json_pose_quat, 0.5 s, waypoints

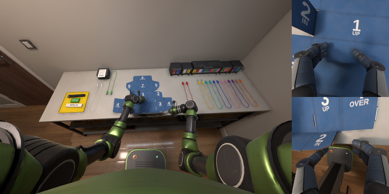R 457 -194 839, 17 27 -95, 10 -96 -26, 60, tips 0 -39 146, 12 37 146, -12 38 147. L 609 62 822, 48 10 -87, 8 -99 -7, 59, tips 0 38 145, 12 -38 147, -12 -38 147. Base. Head 0 58. Camera 94 0 1696, 53 0 -85, 0 -100 0
{"right": {"position": [0.457, -0.194, 0.839], "rotation": [0.135, -0.986, -0.040, -0.092], "gripper": 0.060, "thumb": [0.000, -0.039, 0.146], "index": [0.012, 0.037, 0.146], "middle": [-0.012, 0.038, 0.147]}, "left": {"position": [0.609, 0.062, 0.822], "rotation": [0.043, -0.968, -0.030, -0.247], "gripper": 0.059, "thumb": [0.000, 0.038, 0.145], "index": [0.012, -0.038, 0.147], "middle": [-0.012, -0.038, 0.147]}, "base": [0.000, 0.000, 0.000], "head": [0.000, 1.012]}

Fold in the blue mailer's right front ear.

{"right": {"position": [0.517, -0.154, 0.856], "rotation": [0.135, -0.987, -0.039, -0.084], "thumb": [0.000, -0.040, 0.146], "index": [0.012, 0.039, 0.146]}, "left": {"position": [0.606, 0.063, 0.803], "rotation": [0.041, -0.970, -0.029, -0.239], "gripper": 0.066, "thumb": [0.000, 0.048, 0.146], "index": [0.012, -0.037, 0.147], "middle": [-0.012, -0.032, 0.148]}, "head": [0.003, 1.011]}
